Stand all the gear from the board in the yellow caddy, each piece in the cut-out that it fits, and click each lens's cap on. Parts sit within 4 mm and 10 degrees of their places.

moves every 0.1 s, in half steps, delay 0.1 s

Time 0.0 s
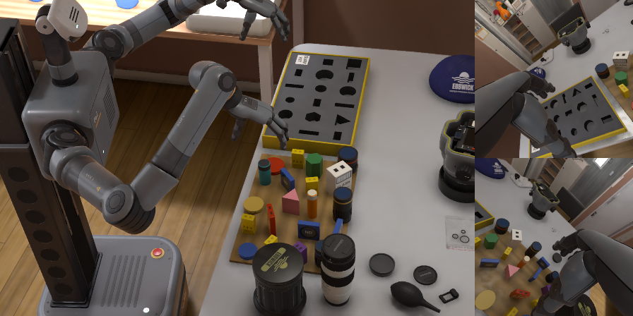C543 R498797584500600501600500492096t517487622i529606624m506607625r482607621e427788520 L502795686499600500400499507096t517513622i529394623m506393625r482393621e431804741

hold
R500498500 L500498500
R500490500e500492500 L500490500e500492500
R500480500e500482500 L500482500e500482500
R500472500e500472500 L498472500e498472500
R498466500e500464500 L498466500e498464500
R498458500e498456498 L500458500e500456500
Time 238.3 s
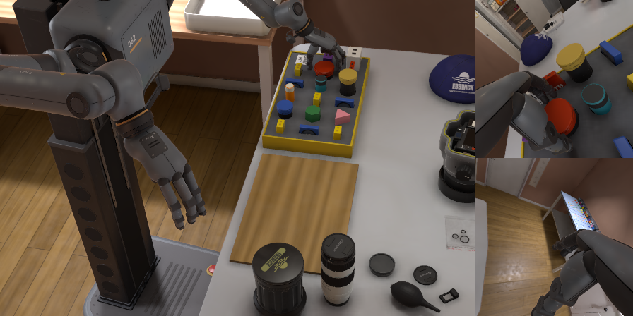C543 R463729473500600500564500423096t517487622i529606623m506607625r482607621e363692518 L549859734501600500400501509074t517499624i528408625m506408625r487458561e457755735

L500478500501500502500r500501504
L500472500501500504500
L500476500
L499486498
hold
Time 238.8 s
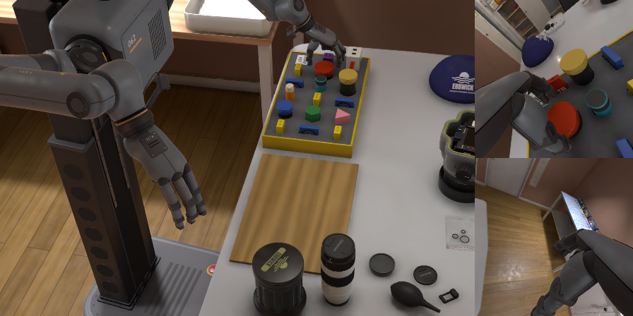C543 R463729473500600500564500423096t517487622i529606623m506607625r482607621e363692518 L549854734499600500400499508075t517499624i528408625m506408624r487460566e459749736

hold
hold
Lt500495500i500505500m500506500
Lt500490500i499511500m500511500
L500498500t500489500i499511500m500512500
Lt500489500i499511500m500512500
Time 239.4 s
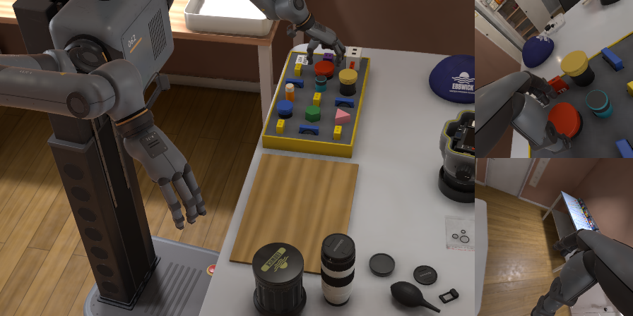C543 R463729473500600500564500423096t517487622i529606623m506607625r482607621e363692518 L549854734499600500400499508066t517495624i527413625m506413625r487460566e459748736

Lt500490500i499512500m500512500
Lt500491500i499512500m500511500
Lt500491500i499506500m500505500
Lt500499500i500502500
Lt501488497i499508498m500507498r500500499
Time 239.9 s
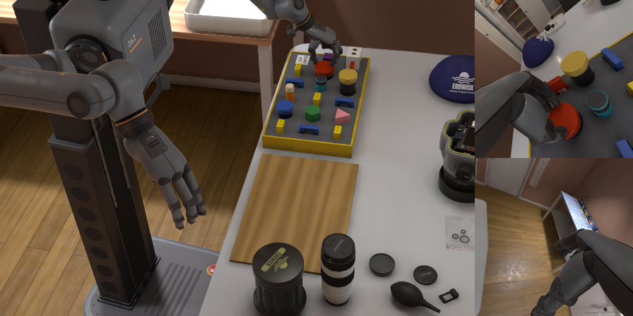C543 R463729473500600500564500423096t517487622i529606623m506607625r482607621e363692518 L549853734499600500400499509034t517480624i526430625m506430625r487460566e459748736

Lt500497500i500502500m500502500r500500501
Lt501492498i500504499m500504499r500500499
Lt500502501i500497501m500498501r500500501
L500502500
Lm500498501
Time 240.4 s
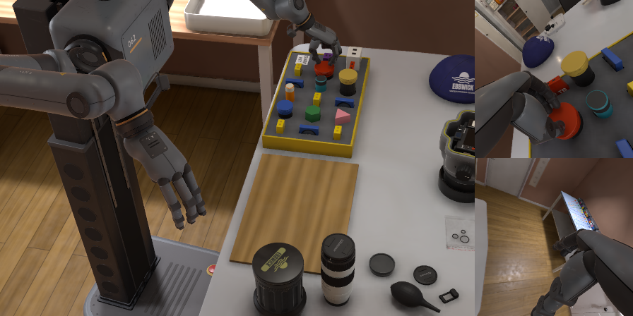C543 R463729473500600500564500423096t517487622i529606623m506607625r482607621e363692518 L549853734499600500400499508023t517473623i525433624m506433624r487460566e459748736

L500506500i500499500
L500510500
L500516500
L500522500
L500528500
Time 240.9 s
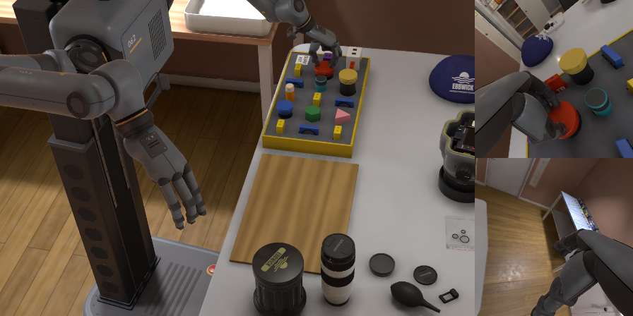C543 R462729473500600500564500423096t517487622i529606623m506607625r482607621e363692518 L549856734499600500400499508027t517476624i525432624m506432625r487460567e459750736

L498538501t500499500
L496542501i500498501
Lt500498500m500498500
Li500497501m500497501
L494542502t500497500i500496501
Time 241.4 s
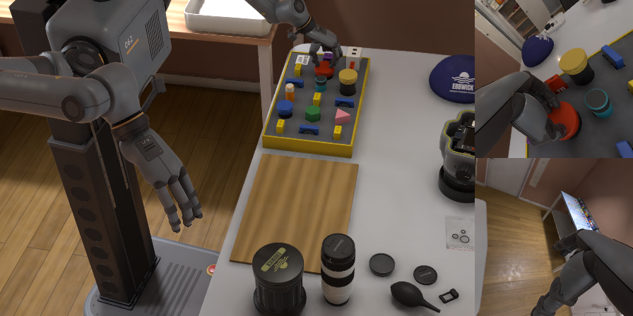C543 R461729472501600500564500423096t517487622i529606623m506607625r482607621e363692518 L549856734500600500400500508028t517477623i525434624m506433624r487460567e460752735

Lt500496500i500495501
L494532502i500494501m500497501
L494512502t500495500
L496498501
L500488500i500496501
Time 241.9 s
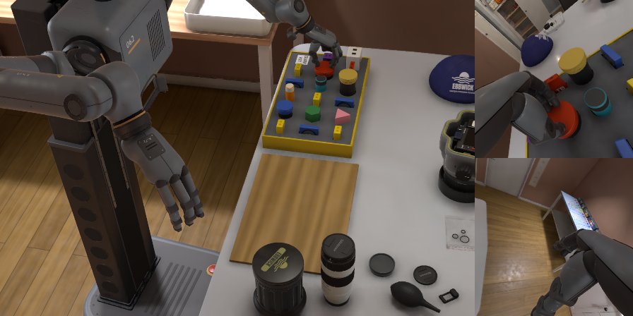C543 R462729472500600500564500423096t517487622i529606623m506607625r482607621e363692518 L549856734499600500400499509028t517474624i526431625m506430625r487460567e459751735

L500484500
Lt500502500i500502500m500501500
Lm500502499
Li500503499
Lm500501500
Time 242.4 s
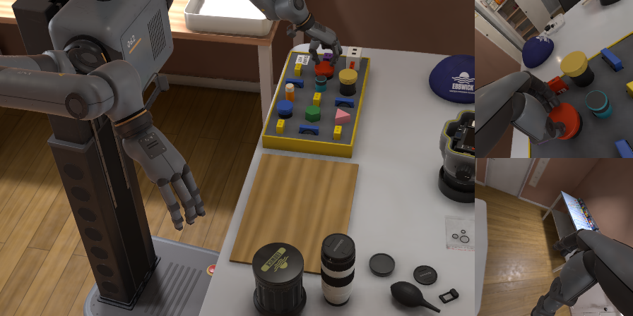C543 R462729472500600500564500423096t517487622i529606623m506607625r482607621e363692518 L549853734499600500400499509028t517474623i526430625m506431624r487460567e459748736

hold
hold
L498498501
hold
hold
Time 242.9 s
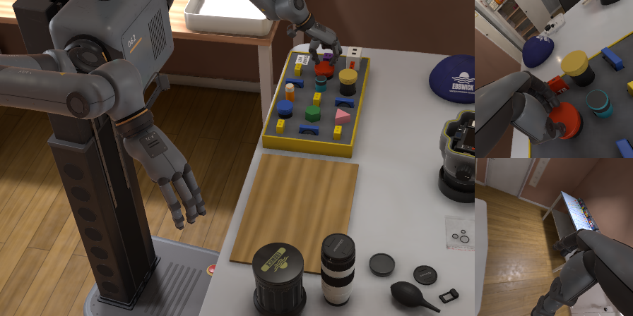C543 R462729473500600500564500423096t517487622i529606623m506607625r482607621e363692518 L549853734499600500400499509028t517475623i526431624m506431625r487460567e459748736

L501502502
hold
Lt500504500i500497500m500497500
Lt500509500i501492500m500491500
Lt500514500i501487500m500486500
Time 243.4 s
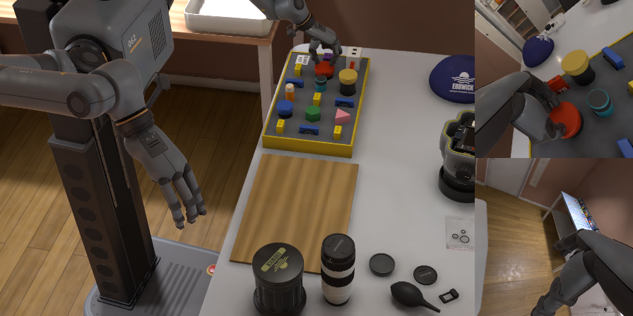C543 R463729473500600500564500423096t517487622i529606623m506607625r482607621e363692518 L549854734499600500400499508031t517477623i526429624m506430625r487460567e459748736

Lt500517500i502484500m500483500
Lt500516500i501484500m500485500
Lt500511500
hold
hold
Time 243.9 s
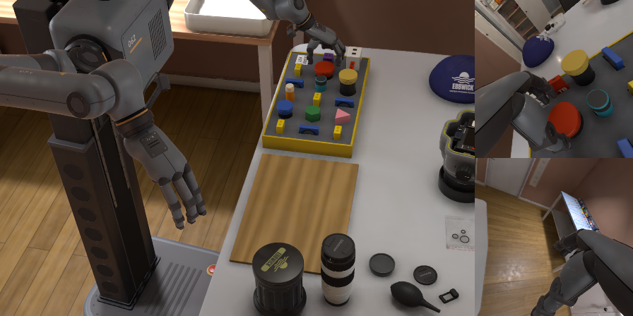C543 R463729473500600500564500423096t517487622i529606623m506607625r482607621e363692518 L549854734499600500400499509071t517497624i528409625m506409625r487460567e459748736

hold
L500504500m500499500
L500508500
L500516500
L500522500
L500520500
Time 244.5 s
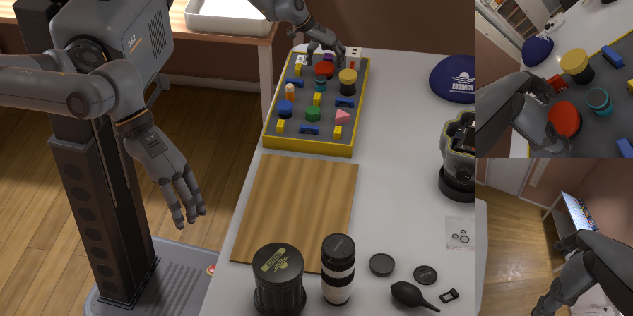C543 R463729473500600500564500423096t517487622i529606623m506607625r482607621e363692518 L549855734499600500400499508075t516499624i528408625m506408625r487460567e459750736

L500514500
L500508500
hold
hold
hold
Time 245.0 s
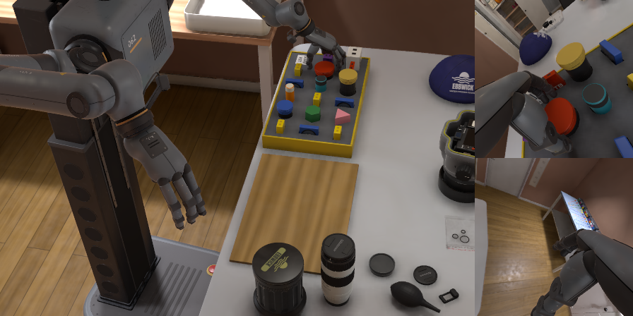C543 R463729473500600500564500423096t517487622i529606623m506607625r482607621e363692518 L549859734499600500400499509075t516499624i528408625m506408625r487460567e459753735

hold
hold
L499498498
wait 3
Lt500495500i499506500m500505500
hold
Lt500495500m500505500
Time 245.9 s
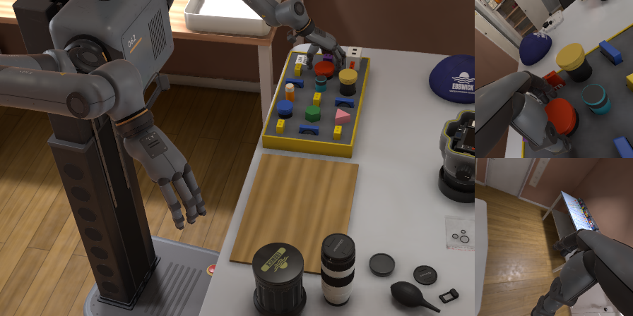C543 R463729473500600500564500423096t517487622i529606623m506607625r482607621e363692518 L549859734499600500400499509070t517497624i527411625m506410625r487460567e459753735

Lt500496500i499506500m500505500
Lt500496500m500505500
Lt500496500i500501500m500505500
Lt500501500m500505500
Lt501493500i500504500m500503499
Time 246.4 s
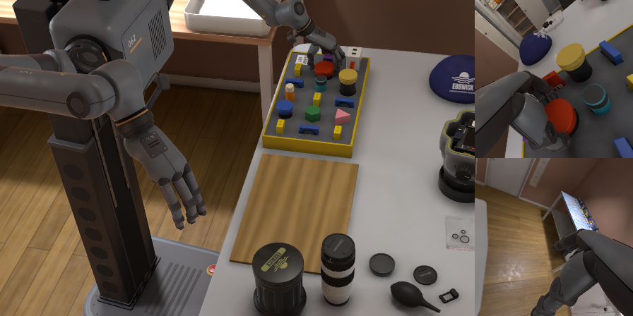C543 R463729473500600500564500423096t517487622i529606623m506607625r482607621e363692518 L549859734499600500400499509060t517492624i527415625m506416625r487460567e459753735

Lt501479498i499512499m500509498r500500497
Lt502465494i499517498m500515496
L500496500t503464493i499518498m500517496r500500497
L500488500t503463492i498520497m500519495r500500497
L500484500r500500497
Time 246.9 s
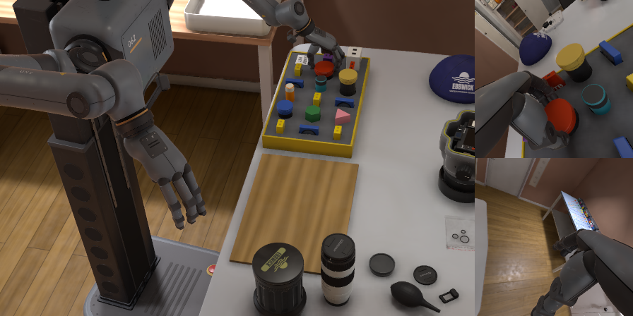C543 R463729473500600500564500423096t517487622i529606623m506607625r482607621e363692518 L549858734499600500400499509056t516490624i527417624m506417624r487460564e459753735

Lr500500497
L499496498t504464492m500519496r500500497
hold
L500498500r500499497
hold
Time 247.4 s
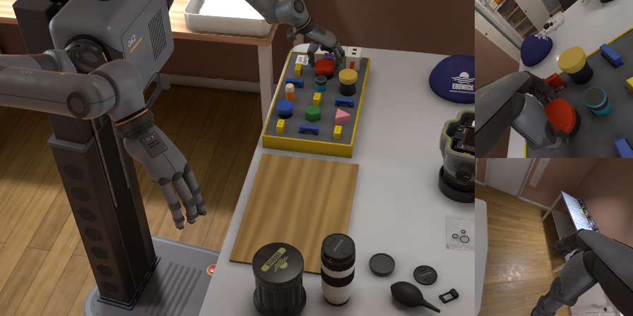C543 R463729473500600500564500423096t517487622i529606623m506607625r482607621e363692518 L549856734499600500400499509056t515490624i527417624m506417625r487460559e459751735

L500504500t502481498i499510499m500510498r500500499
L500512500t500501500i500501500m500501500r500501502
L500514500i500499500m500499500r500501502
L500508500t500501500i500498500m500498500
Lt500501500i500498500m500498500
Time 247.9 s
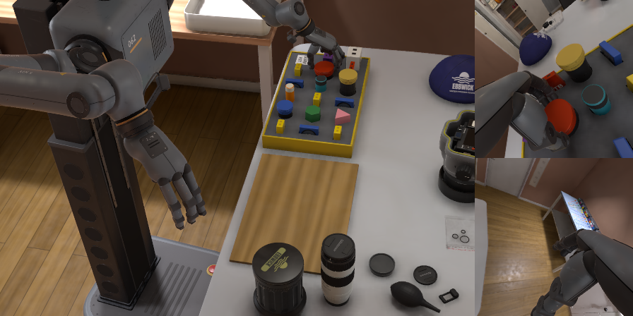C543 R463729473500600500564500423096t517487622i529606623m506607625r482607621e363692518 L549859734499600500400499508060t515492624i527416624m506416625r487460559e459753735

Lt500502500i500497500m500497500
Lt501507500i501492500m500492500r500500503
Lt501505500i501493500m500494500r500500505
L500498500t501503500i500497500m500497500r500500505
L500494500t501500500i500501500m500501500r500500504
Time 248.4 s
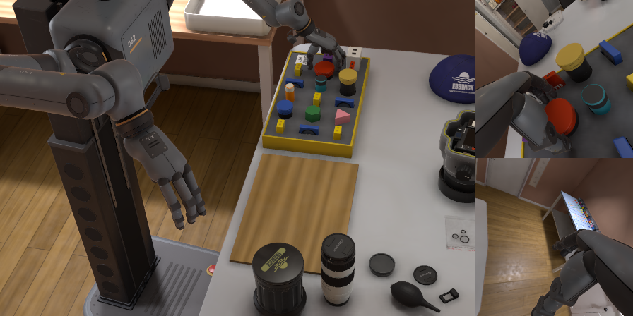C543 R463729473500600500564500423096t517487622i529606623m506607625r482607621e363692518 L549859734499600500400499509073t516498624i528408625m506409625r487460563e459753735

L500484500t500499500i500502500
L500470500t500499500r500500502
L496454501t500499500
L493436498
L481426491
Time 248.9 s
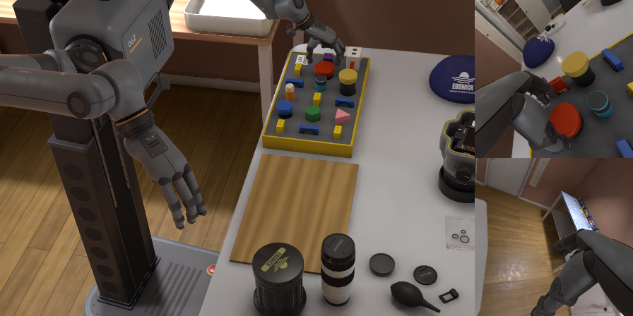C543 R463729473500600500564500423096t517487622i529606623m506607625r482607621e363692518 L548851734499600500400499508071t517497624i528410624m506410625r487460567e458747737

L465426478
L453432473
L453440471
L460452476
L474466480
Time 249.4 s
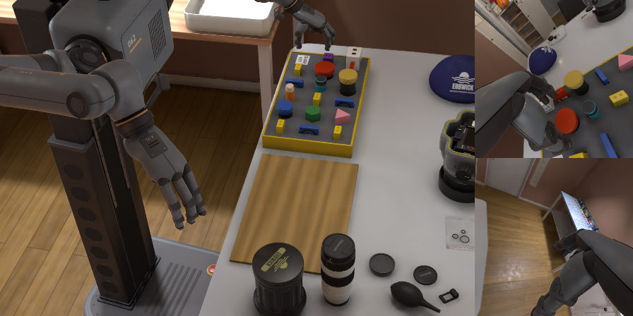C543 R462729473500600500564500423096t517487622i529606623m506607625r482607621e363692518 L538833728499600500400499508071t517497624i528410625m506410625r487460567e452726739

L485480490
L493492498
hold
hold
hold
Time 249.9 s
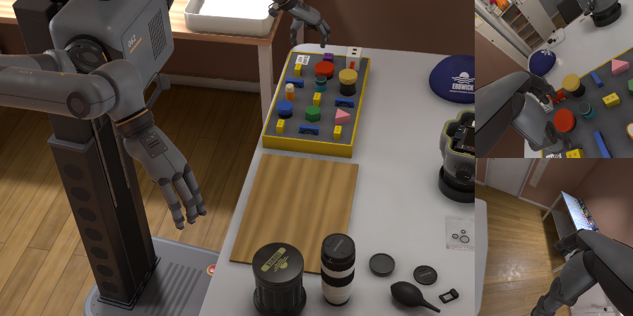C543 R463729473500600500564500423096t517487622i529606623m506607625r482607621e363692518 L536829726499600500400499508071t517497624i528410625m506410625r487460567e449720739

L500500500
hold
hold
hold
hold
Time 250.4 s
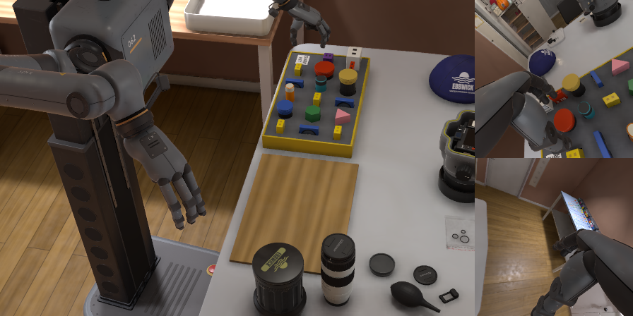C543 R463729473500600500564500423096t517487622i529606623m506607625r482607621e363692518 L536829726499600500400499508071t517497624i528410625m506410625r487460567e449720739

hold
hold
hold
hold
hold
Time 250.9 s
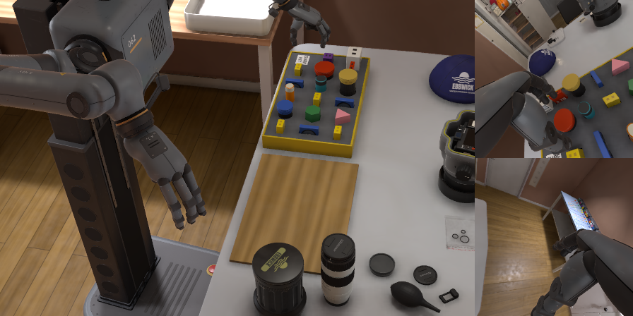C543 R463729473500600500564500423096t517487622i529606623m506607625r482607621e363692518 L536829726499600500400499508071t517497624i528410625m506410625r487460567e449720739

done
